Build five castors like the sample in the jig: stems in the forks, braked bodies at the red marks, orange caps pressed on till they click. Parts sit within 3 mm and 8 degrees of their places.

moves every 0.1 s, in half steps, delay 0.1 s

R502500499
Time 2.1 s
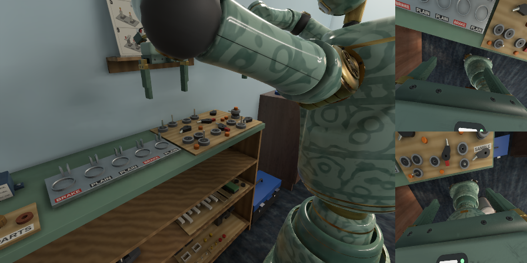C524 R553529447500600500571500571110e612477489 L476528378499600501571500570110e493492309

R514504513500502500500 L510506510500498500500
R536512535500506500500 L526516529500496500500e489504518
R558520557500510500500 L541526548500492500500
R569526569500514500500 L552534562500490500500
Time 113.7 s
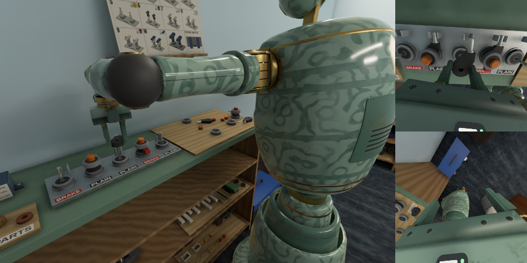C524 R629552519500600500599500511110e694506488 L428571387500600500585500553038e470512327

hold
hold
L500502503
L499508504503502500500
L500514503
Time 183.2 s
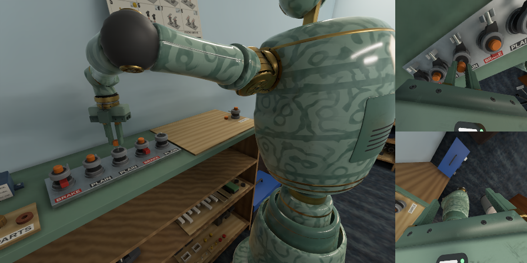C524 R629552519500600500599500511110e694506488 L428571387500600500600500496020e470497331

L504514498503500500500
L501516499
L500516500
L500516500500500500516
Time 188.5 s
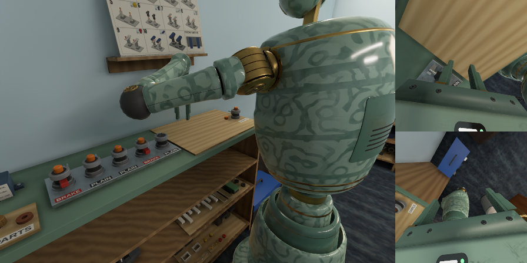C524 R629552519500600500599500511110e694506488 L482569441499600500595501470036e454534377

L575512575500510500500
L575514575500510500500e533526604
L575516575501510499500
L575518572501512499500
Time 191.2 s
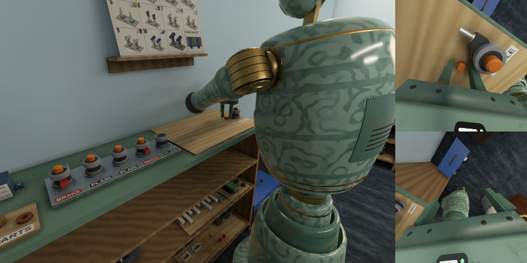C524 R629552519500600500599500511110e694506488 L535588495500600500584500446036e494551437

hold
hold
L501498499500500500464
hold
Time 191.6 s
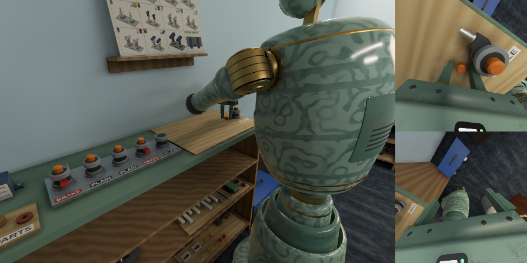C524 R629552519500600500599500511110e694506488 L535589495500600500584500446036e495552437

hold
hold
L499494499
L497474497
L491452492500498500500
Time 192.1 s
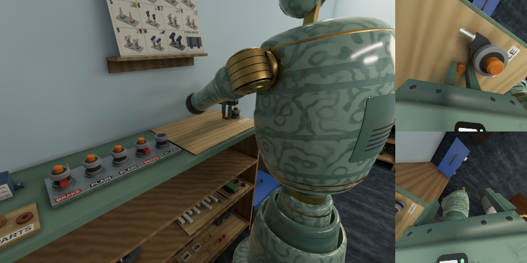C524 R629552519500600500599500511110e694506488 L535589495500600500584500446020e494552437

L470450468500494500500e453466487
L444460442500490500500e430474462
L432468429499486499500e418474445
L429470423499484499500e420472437
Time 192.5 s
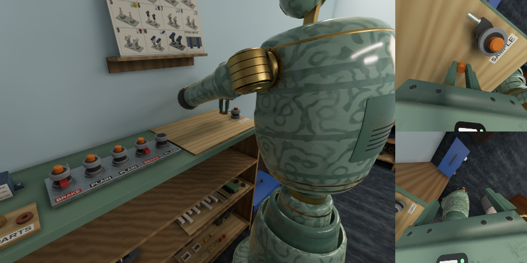C524 R629552519500600500599500511110e694506488 L529579488500600501586501450020e484545433

L428472422497484500500e424472429
L428472422497486500500e431470425
L426474423497486500500e439470419
L426474423497486500500e444472413
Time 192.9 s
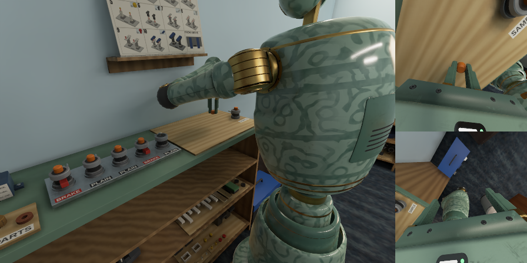C524 R629552519500600500599500511110e694506488 L513573472500600501592500460020e468540418

L428478422499486501500
L426484421500484500500
L425488422499484499500
L426492421497486500500
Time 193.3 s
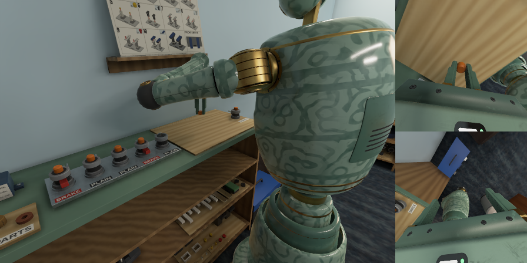C524 R629552519500600500599500511110e694506488 L497569455500600501595500470020e457534397

L425496419499486501500e488484387
L425498419499486501500
L425500419499484501500
L425502419499484501500
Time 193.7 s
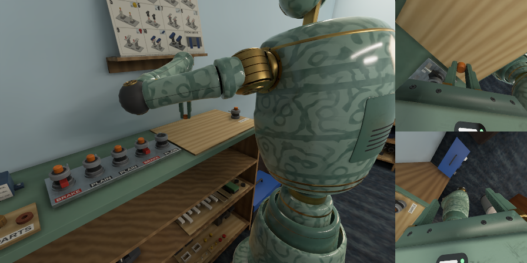C524 R629552519500600500599500511110e694506488 L481568438500600500598500481020e453530372

L425502422500486500500
L428502425500488500500
L444508439499490501500
L462516458499492501500
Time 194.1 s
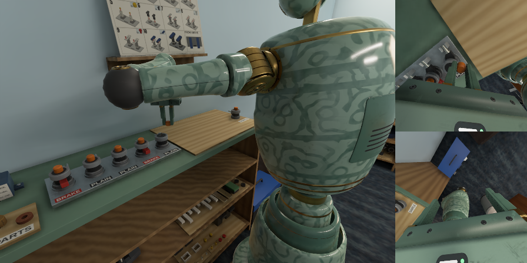C524 R629552519500600500599500511110e694506488 L464569421500600500600500492020e458517349

L480512480
hold
L500500497
hold
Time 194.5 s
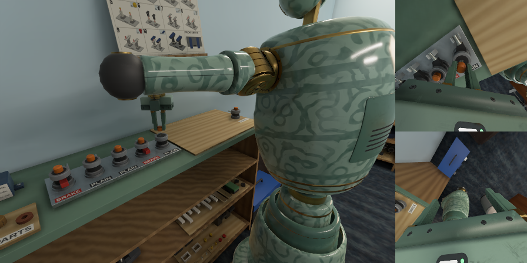C524 R629552519500600500599500511110e694506488 L459571416500600500600500495020e460512343

hold
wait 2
L501498501
hold
L503500500
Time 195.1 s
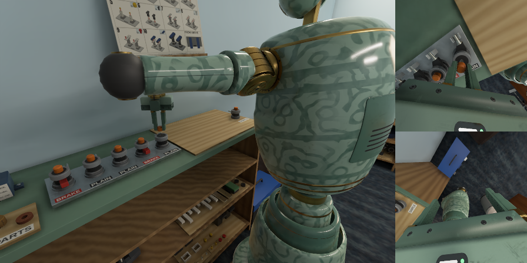C524 R629552519500600500599500511110e694506488 L459571416500600500600500495020e460512343

hold
hold
hold
L500502500503500500500
L503508500
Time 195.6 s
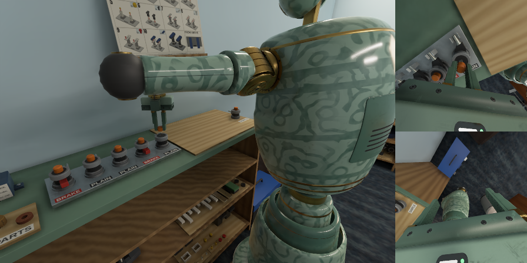C524 R629552519500600500599500511110e694506488 L459571416500600500600500495020e460512343

L503514500503500500500
L501516499
L499516499
L500514500500500500516
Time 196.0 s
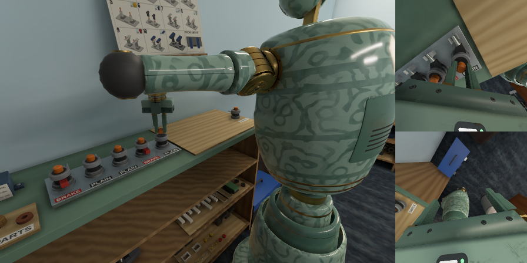C524 R629552519500600500599500511110e694506488 L460574416500600502600500495020e460512342

L501510499
L501502499
hold
L500496500
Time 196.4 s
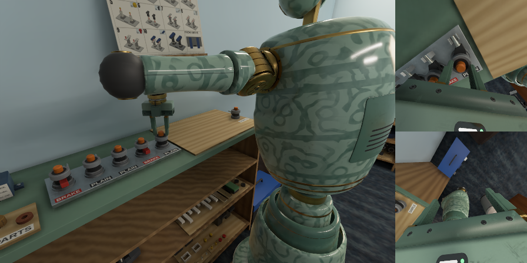C524 R629552519500600500599500511110e694506488 L460576416500600502600500495036e460512343

L500484500
L500472500
L500474497497500500500
L500486497
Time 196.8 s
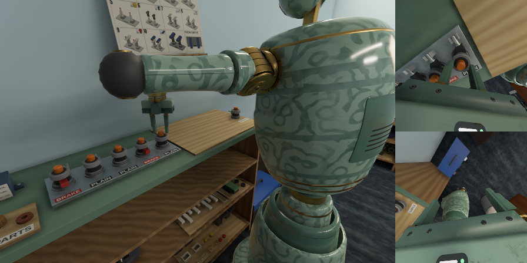C524 R629552519500600500599500511110e694506488 L460573416500600502600500495036e460511342

L500496500
hold
hold
L501500499500500500464
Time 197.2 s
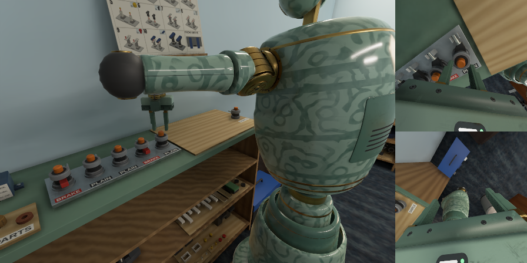C524 R629552519500600500599500511110e694506488 L460571416500600500600500495036e460512343

hold
hold
L500498500
L500500500
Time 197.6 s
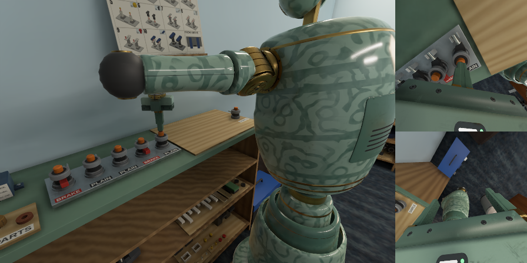C524 R629552519500600500599500511110e694506488 L460571416500600500600500495000e460512343

L500506500
L501512499
L501514499
L501514499
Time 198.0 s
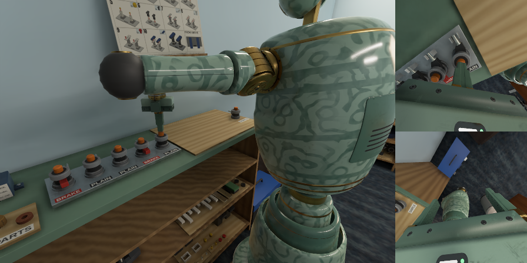C524 R629552519500600500599500511110e694506488 L460573416500600500600500495000e460512343

L499520499
L499522499499500499500
hold
hold
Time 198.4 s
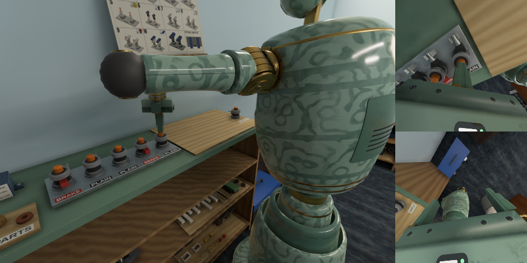C524 R629552519500600500599500511110e694506488 L460573416500600501600500495000e460512343

hold
L501502499
L501482499500500500540
L498464496501500501540
L495452488500500500540
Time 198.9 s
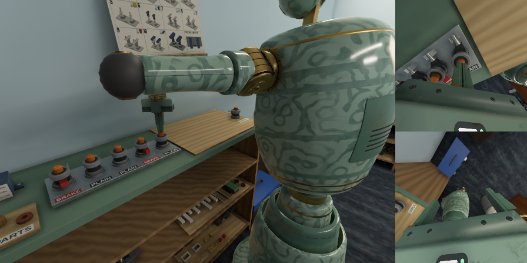C524 R629552519500600500599500511110e694506488 L460572416500600500600500495015e460512343

L487452472499500499540
L478452462500500500540
L478452456500500500530
L479452457
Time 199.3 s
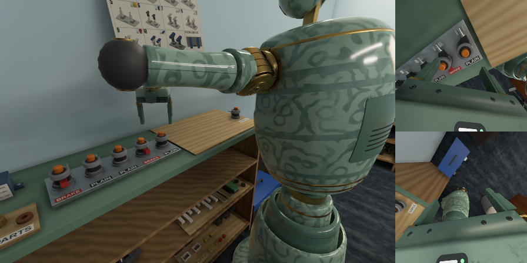C524 R629552519500600500599500511110e694506488 L457562410500600501600500495095e464505337

L481460464
L484470473499500499500e516488482
L492484485
L497496495
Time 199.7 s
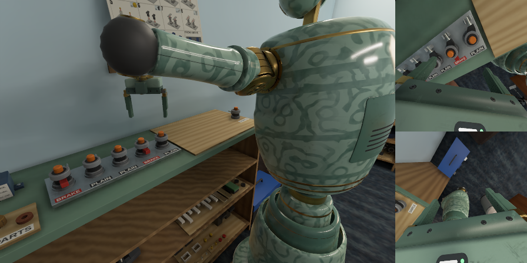C524 R629552519500600500599500511110e694506488 L453553402500600500600500495110e469499332

hold
hold
hold
hold
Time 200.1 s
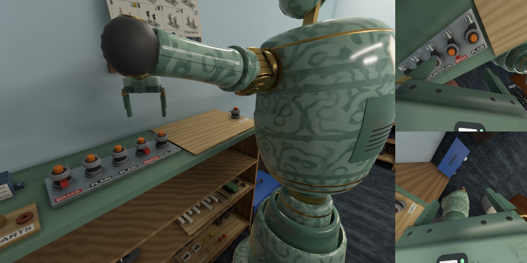C524 R629552519500600500599500511110e694506488 L452552402500600500600500495110e469499331

hold
hold
hold
hold
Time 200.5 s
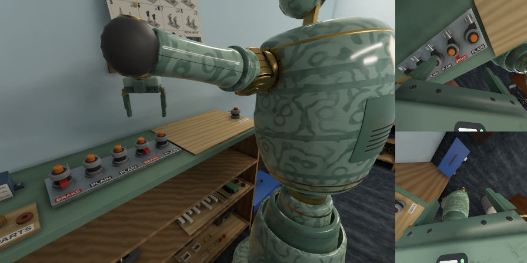C524 R629552519500600500599500511110e694506488 L452552402500600500600500495110e469499331

done
